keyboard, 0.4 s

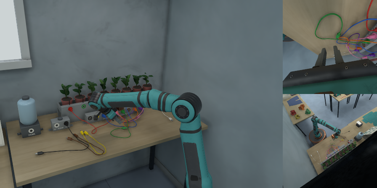R -102 805 1396, 55 76 34, -52 0 85, 24. Camera 910, 2 40 92, 100 -5 0

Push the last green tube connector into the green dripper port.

> d21 f23 w61 e18
